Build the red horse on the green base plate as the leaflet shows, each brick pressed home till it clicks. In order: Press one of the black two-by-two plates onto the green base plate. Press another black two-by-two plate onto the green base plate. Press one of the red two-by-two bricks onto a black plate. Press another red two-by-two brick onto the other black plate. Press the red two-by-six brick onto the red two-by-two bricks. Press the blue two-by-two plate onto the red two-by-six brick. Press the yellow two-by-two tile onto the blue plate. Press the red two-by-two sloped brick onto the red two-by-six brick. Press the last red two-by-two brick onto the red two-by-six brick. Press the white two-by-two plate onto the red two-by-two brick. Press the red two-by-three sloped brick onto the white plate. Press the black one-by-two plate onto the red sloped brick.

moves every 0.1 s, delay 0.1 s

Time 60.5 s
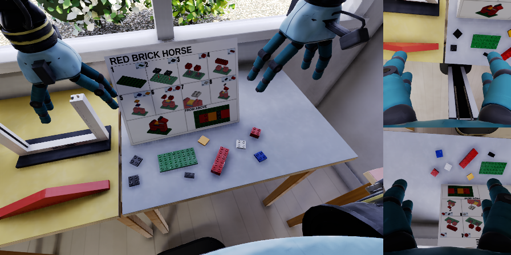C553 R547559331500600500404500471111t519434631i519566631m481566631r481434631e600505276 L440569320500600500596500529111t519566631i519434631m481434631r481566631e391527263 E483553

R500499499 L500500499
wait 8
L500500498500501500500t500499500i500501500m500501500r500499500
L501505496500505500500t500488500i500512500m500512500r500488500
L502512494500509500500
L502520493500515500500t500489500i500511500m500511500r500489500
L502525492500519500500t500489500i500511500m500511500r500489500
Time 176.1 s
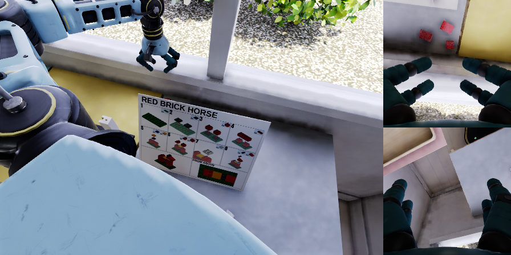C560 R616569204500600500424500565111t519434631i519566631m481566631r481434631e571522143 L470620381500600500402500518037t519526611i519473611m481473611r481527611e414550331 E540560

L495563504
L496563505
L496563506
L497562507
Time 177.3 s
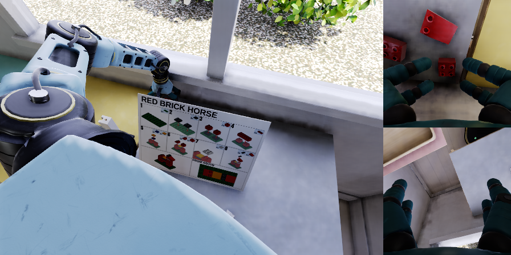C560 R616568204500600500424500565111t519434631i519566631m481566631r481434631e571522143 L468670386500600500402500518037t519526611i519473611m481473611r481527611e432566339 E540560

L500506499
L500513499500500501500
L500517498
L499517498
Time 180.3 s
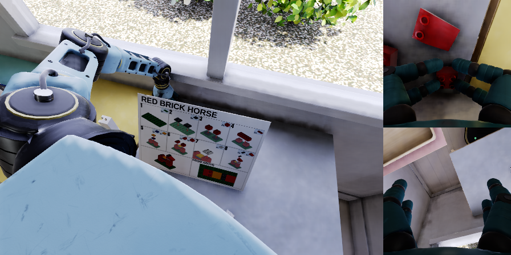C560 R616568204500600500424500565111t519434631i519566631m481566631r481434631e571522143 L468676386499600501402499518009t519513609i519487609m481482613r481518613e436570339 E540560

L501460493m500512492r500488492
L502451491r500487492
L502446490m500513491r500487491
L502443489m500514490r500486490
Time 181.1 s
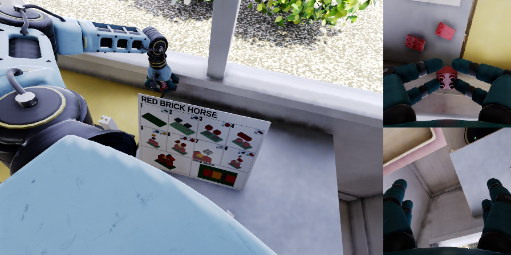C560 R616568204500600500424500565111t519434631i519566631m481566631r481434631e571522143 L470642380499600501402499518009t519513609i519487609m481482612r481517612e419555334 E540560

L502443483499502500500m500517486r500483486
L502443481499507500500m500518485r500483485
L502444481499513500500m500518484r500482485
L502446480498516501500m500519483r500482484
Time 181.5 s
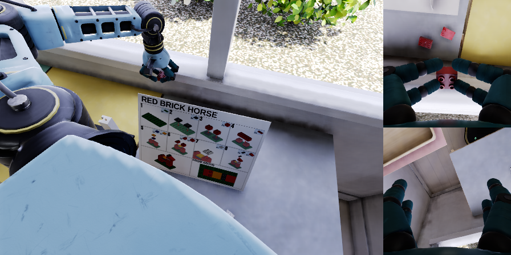C560 R616568204500600500424500565111t519434631i519566631m481566631r481434631e571522143 L471622374500600502402500522009t519513609i519487609m481482612r481517611e411551329 E540560

L502449481498516501500r500481484
L501456483499512501500m500520482r500481483
L500464486499508500500m500521482r500480483
L500477490m500521481r500479482
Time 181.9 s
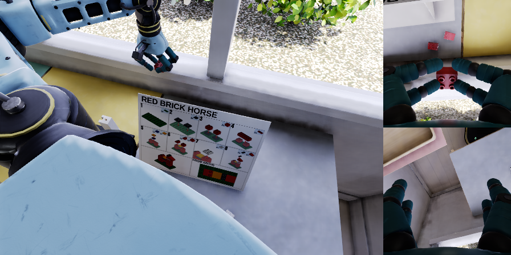C560 R616568204500600500424500565111t519434631i519566631m481566631r481434631e571522143 L471605368499600501408499538009t519513609i519487609m481482611r481518611e408549326 E540560

Lm500522480r500479481
Lr500478480
Lm500523479
Lm500523478r500477479
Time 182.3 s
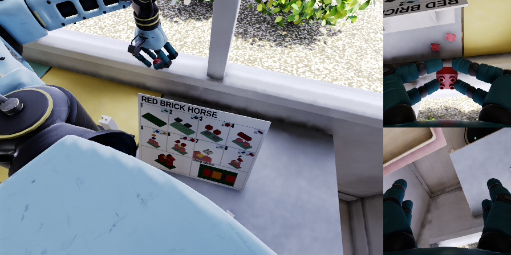C560 R616568204500600500424500565111t519434631i519566631m481566631r481434631e571522143 L471601366500600500408500540009t519513609i519487609m481482611r481518611e407548325 E540560

Lm500524477r500477478
Lr500476477 B499500500
Lm500524476 B492496500
L499499499m500525476r500475476 B478490501
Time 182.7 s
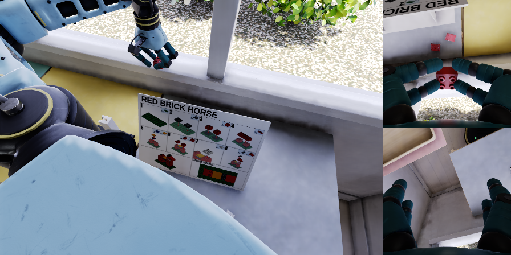C560 R616568204500600500424500565111t519434631i519566631m481566631r481434631e571522143 L471601366500600500408500540009t519513609i519487609m481482611r481518611e407548325 E540560

B464484502
Lm500526475r500475475 B455480502
Lr500474475 B453478502
B457480501
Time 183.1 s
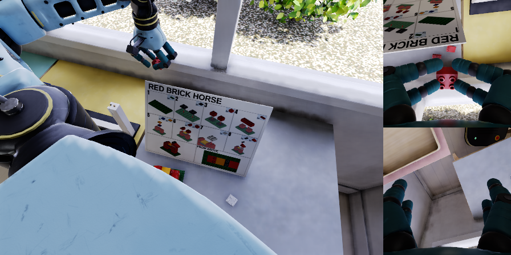C560 R615568203500600500424500565111t519434631i519566631m481566631r481434631e570522144 L471600365500600500408500540009t519513609i519487609m481482611r481518611e407548327 E540560

B466485501
B481491501
hold
hold
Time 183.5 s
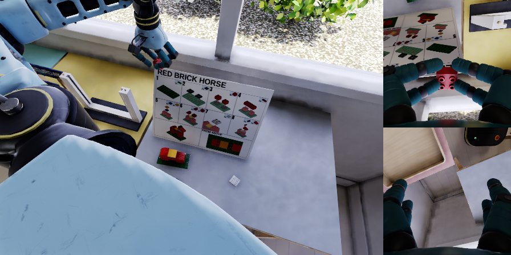C560 R616568205500600501424500565111t519434631i519566631m481566631r481434631e572522146 L472600368500600501408499540009t519513609i519487609m481482611r481518611e408548329 E540560

hold
hold
hold
hold
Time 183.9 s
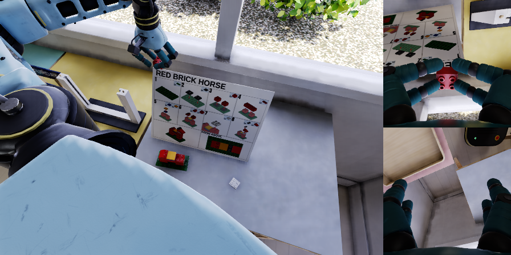C560 R616568204500600500424500565111t519434631i519566631m481566631r481434631e571522142 L471601366500600500409500540009t519513609i519487609m481482611r481518611e407548324 E540560

hold
hold
hold
hold
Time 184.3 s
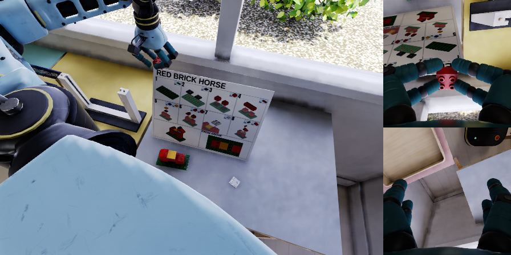C560 R616568204500600500424500565111t519434631i519566631m481566631r481434631e571522143 L471601367500600500408500540009t519513609i519487609m481482611r481518611e407548325 E540560

hold
hold
L503509486500503500500
L507519473500509500500
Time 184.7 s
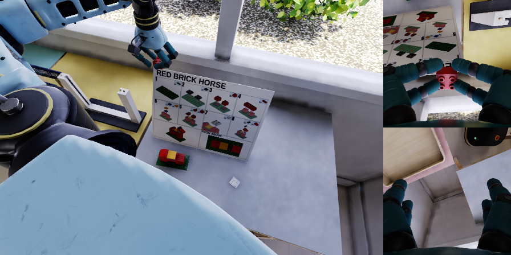C560 R616568204500600500424500565111t519434631i519566631m481566631r481434631e571522143 L471601366500600500409500540009t519513609i519487609m481482611r481518611e407548326 E540560

L511530459500520500500
L513536451500531500500
L514539447500539500500
L514540446499542500500
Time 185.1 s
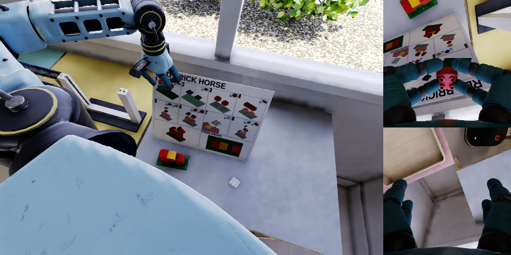C560 R616568204500600500424500565111t519434631i519566631m481566631r481434631e571522143 L475612353499600501422499563009t519513609i519487609m481482611r481518611e405549324 E540560

L513541447499543499500
L512543448499543499500
L510545449499542499500
L509545451499541500500
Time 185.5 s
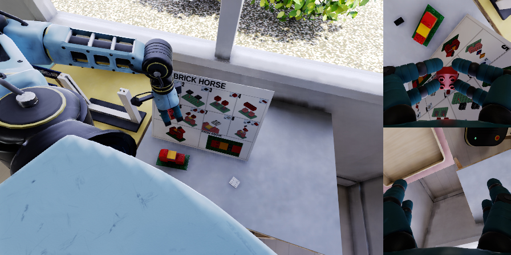C560 R616568204500600500424500565111t519434631i519566631m481566631r481434631e571522143 L480627334499600501465499594009t519513609i519487609m481482611r481518611e407550325 E540560

L507542456499538499500
L505539462499533499500
L502534473500524499500
L501528483500515500500
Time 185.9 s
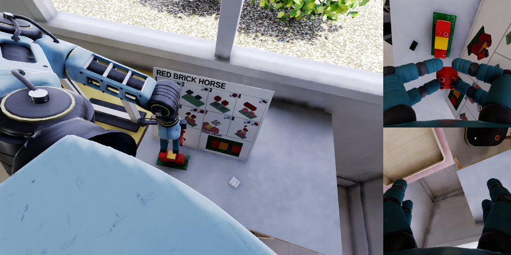C560 R616568204500600500424500565111t519434631i519566631m481566631r481434631e571522143 L483642319500600500509500600009t519513609i519487609m481482611r481518611e413556330 E540560

L500518492500507500500
hold
hold
hold
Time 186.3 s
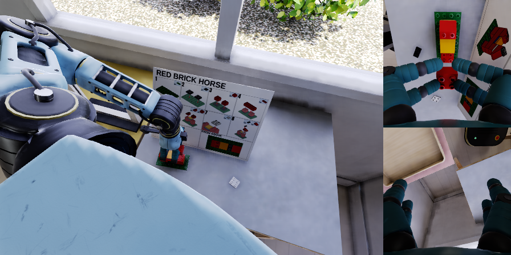C560 R616568204500600500424500565111t519434631i519566631m481566631r481434631e571522143 L483648316500600500518500598009t519513609i519487609m481482611r481518611e416560332 E540560

L499506501e502498503
L500514501
L500520501500501500500
L500521500
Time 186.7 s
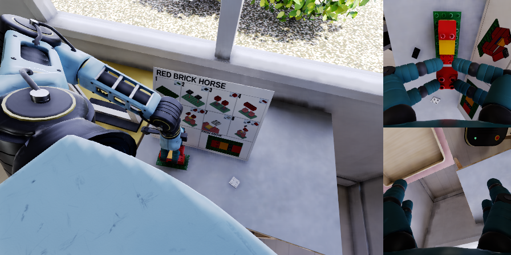C560 R616568204500600500424500565111t519434631i519566631m481566631r481434631e571522143 L483651317500600500518500598009t519513609i519487609m481482611r481518611e417560333 E540560

L499520500
L499518500
L499515499
L499512499
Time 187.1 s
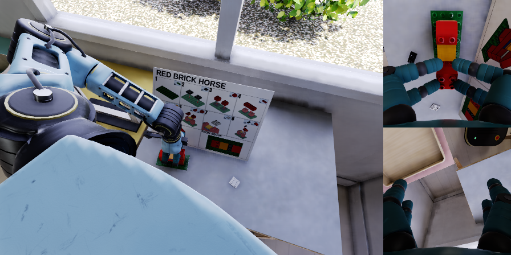C560 R616568204500600500424500565111t519434631i519566631m481566631r481434631e571522143 L483658317499600500519500598009t519513609i519487609m481482611r481518611e420563334 E540560

L499509499
L499507500
L498505500
L498504500
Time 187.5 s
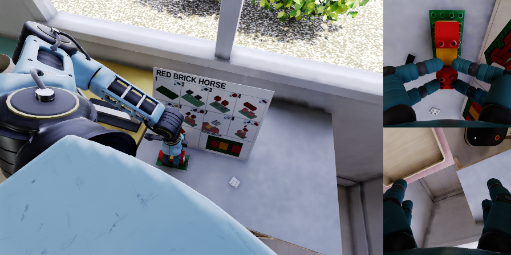C560 R616568204500600500424500565111t519434631i519566631m481566631r481434631e571522143 L483661317500600500519500598009t519513609i519487609m481482611r481518611e422564335 E540560

L498504500
L499503500
L499503499
L500502499
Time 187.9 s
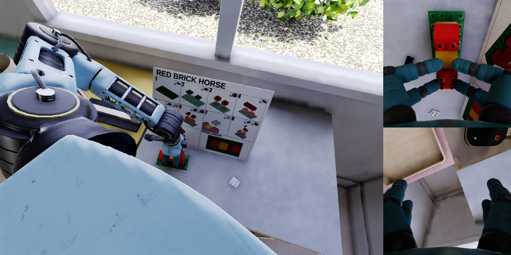C560 R616568204500600500424500565111t519434631i519566631m481566631r481434631e571522143 L483663317500600500519500598009t519513609i519487609m481482611r481518611e422565335 E540560

L499503499
L499503500
L499504500
L499505500
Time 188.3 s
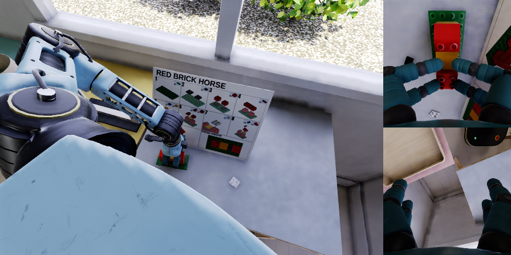C560 R616568204500600500424500565111t519434631i519566631m481566631r481434631e571522143 L483664317500600500519500598009t519513609i519487609m481482611r481518611e422565335 E540560

L499506500
L499508500500500500500
L499508500
L499508500m500526475
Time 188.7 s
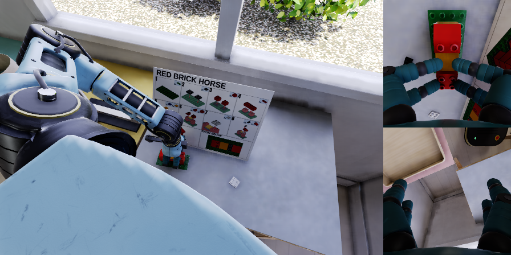C560 R616568204500600500424500565111t519434631i519566631m481566631r481434631e571522143 L483665317500600500519500598009t519513609i519487609m481482611r481518611e423566335 E540560

hold
L499508500m500526475
Lr500473475
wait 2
L499503500t500512501i500487501m500517481r500482481
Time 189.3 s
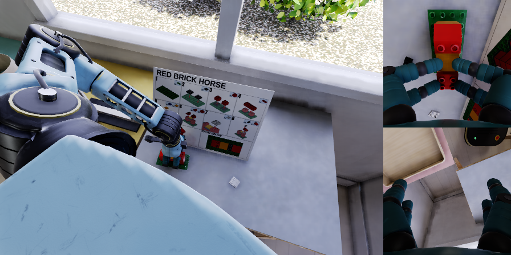C560 R616568204500600500424500565111t519434631i519566631m481566631r481434631e571522144 L483665317502600500519499598009t519513609i519487609m481483610r481518611e423566335 E540560

L499499500t500514502i500486502m500515484r500484484
L499497500m500513485r500485485
Lm500512487r500487487
Lm500511489r500488488
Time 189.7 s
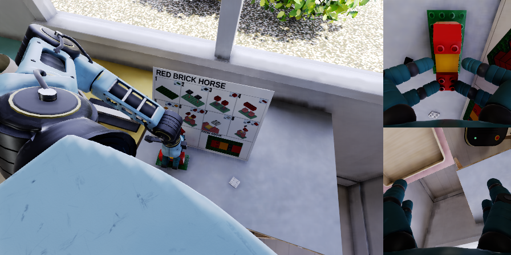C560 R616568204500600500424500565111t519434631i519566631m481566631r481434631e571522143 L482664317500600500519500598035t519526611i519475611m481482608r481518608e422566335 E540560

Lm500510490r500489489
L500499500m500509492r500491491
Lm500508494r500492493
L500499500m500507496r500494495
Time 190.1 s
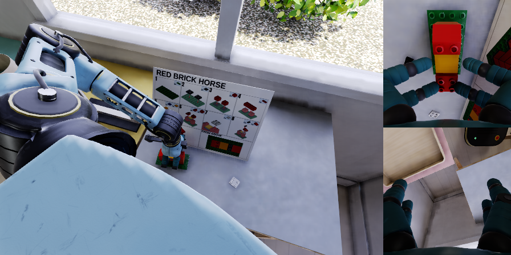C560 R616568204500600500424500565111t519434631i519566631m481566631r481434631e571522143 L483664317500600500519500598037t519527611i519474611m481481606r481518606e422566335 E540560

Lm500506497r500495497
L499499499m500505498r500496498
Lm500503499r500498499
L499499500m500502500r500499500
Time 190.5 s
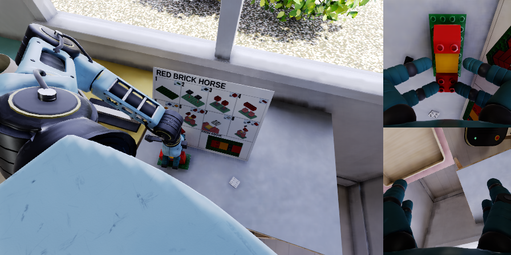C560 R616568204500600500424500565111t519434631i519566631m481566631r481434631e571522143 L483664317500600500519500598037t519527611i519474611m481481607r481518606e422566335 E540560

L500498499m500500501r500501501
L504492498500501500500m500498502r500503502
L511487495500502500500m500493504r500507504
L525490489500505500500m500492504r500508504
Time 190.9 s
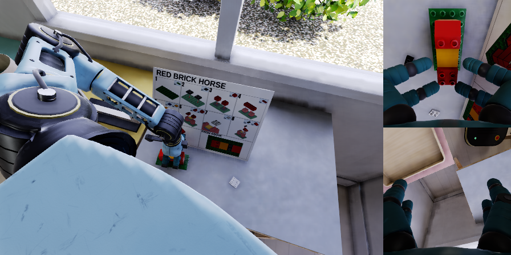C560 R616568204500600500424500565111t519434631i519566631m481566631r481434631e571522143 L483662317500600500520500598037t519527611i519474611m481481608r481519607e422565335 E540560

L539497483500509500500m500493503e539515514
L552502478500512500500e555521516
L559504476500514500500r500502501e564524512
L562505474500515500500e567524506
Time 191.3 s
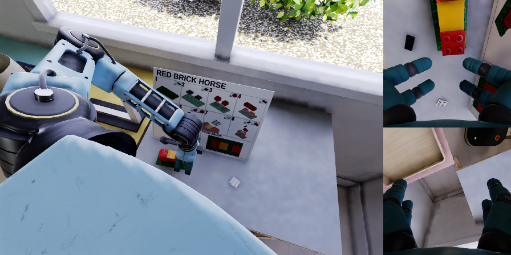C560 R616568204500600500424500565111t519434631i519566631m481566631r481434631e571522143 L498661311500600500530500595037t519527611i519474611m481474611r481526611e434570339 E540560

L562505473500515499500e567522500
L562504473500515499500e567519494
L561504473500515499500e564516489
L559504474500515499500e561513484
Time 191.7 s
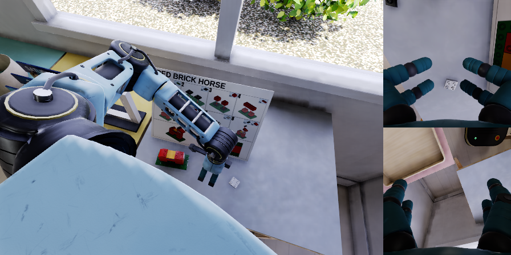C560 R616568204500600500424500565111t519434631i519566631m481566631r481434631e571522143 L520663302499600500547500588037t519527611i519474611m481473611r481527611e458578340 E540560

L556505476500514498500
L547509480500512498500
L536514484500510499500
L521519491500507499500
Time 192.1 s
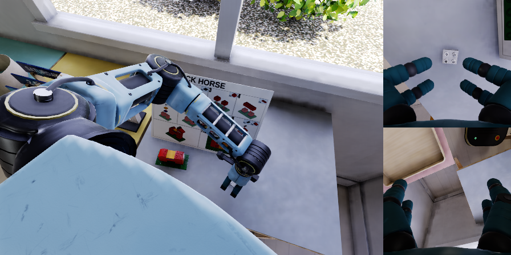C560 R615568204500600500424500565111t519434631i519566631m481566631r481434631e570522143 L539666293499600500561500579037t519527611i519474611m481473611r481527611e478582333 E540560

L510521496500505499500
L502516499
hold
hold
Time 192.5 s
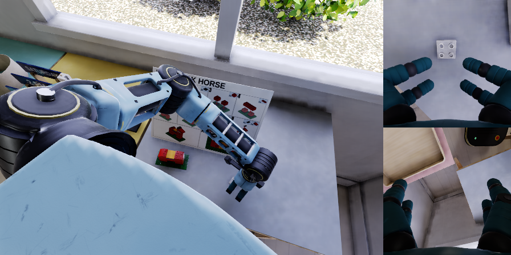C560 R615568204500600500424500565111t519434631i519566631m481566631r481434631e570522143 L543672292499600500566500575037t519527611i519474611m481473611r481527611e484586328 E540560

hold
L498500500
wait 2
L498500501
L497500501
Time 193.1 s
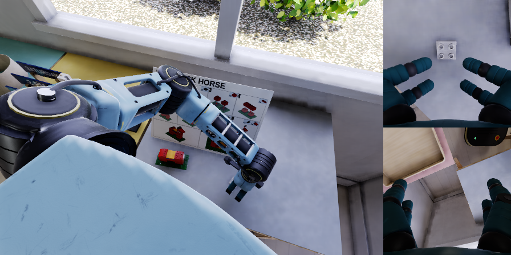C560 R615568204500600500424500565111t519434631i519566631m481566631r481434631e570522143 L543672292500600500566500575037t519527611i519474611m481473611r481527611e483586328 E540560

hold
hold
L499499500
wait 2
L499507500
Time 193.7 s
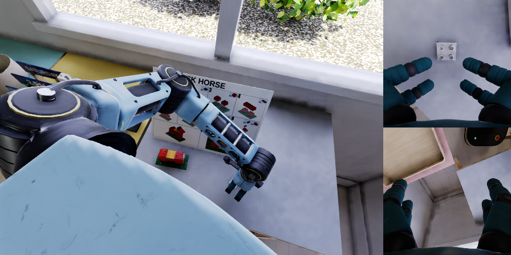C560 R615568204500600500424500565111t519434631i519566631m481566631r481434631e570522143 L543672292500600500566500576037t519527611i519474611m481473611r481527611e483586328 E540560

L499514499
L499518499
L499517499
L500514500
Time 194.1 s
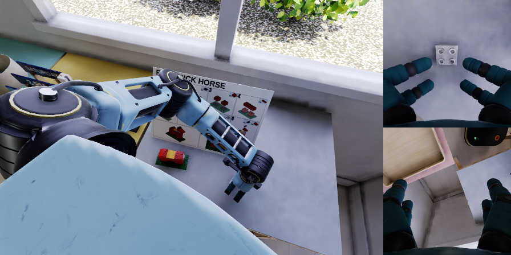C560 R615568204500600500424500565111t519434631i519566631m481566631r481434631e570522143 L543677292500600500566500576037t519527611i519474611m481473611r481527611e484587327 E540560

L499511500
L499506500
hold
hold
